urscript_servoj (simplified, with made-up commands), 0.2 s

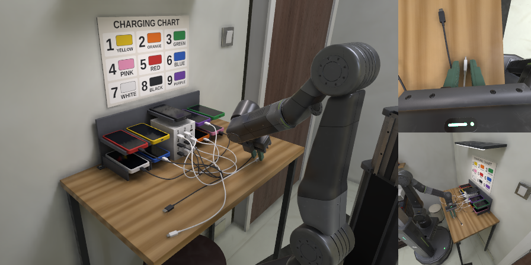R joints 71 12 110 -36 57 98, 21 -394 873, -43 -25 -87, -50 86 0, 20. Torso joints 258. Camera 550 414 1384, -31 -86 -41, -94 34 2
servoj([1.2469, 0.2086, 1.9264, -0.6270, 0.9904, 1.7159])
rq_move(209)
set_torso([0.258])

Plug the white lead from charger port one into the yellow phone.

servoj([1.2493, 0.2209, 1.9404, -0.6370, 0.9683, 1.7329])
